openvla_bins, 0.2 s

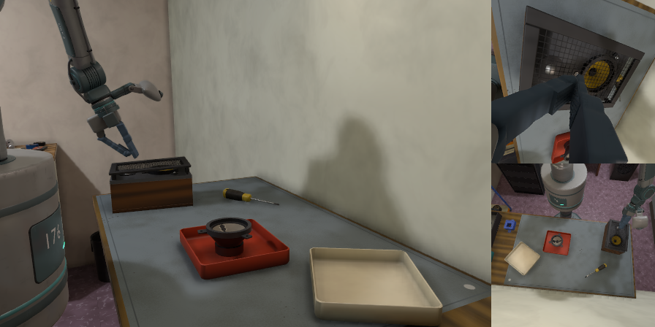R -333 -26 1137, 42 86 28, 87 -47 16, 0. Base. Camera 1140, -2 -98 -19

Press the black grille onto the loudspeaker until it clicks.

163 124 137 127 128 129 1 128 128 128
